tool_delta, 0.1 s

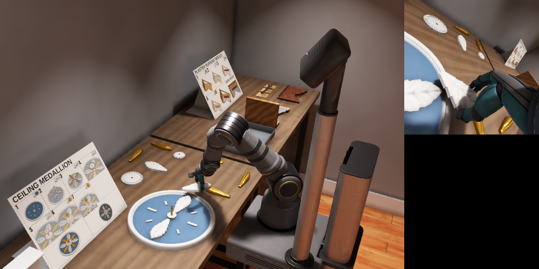R 31 1080 1521, 0 100 0, -24 0 97, 48, tips 13 9 105, 18 69 105, 3 69 105. Base. Camera 1146, 2 48 88, 100 -4 0

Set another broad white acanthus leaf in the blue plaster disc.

R528448496500500523486t500519498i500487498m500494499 B500500500
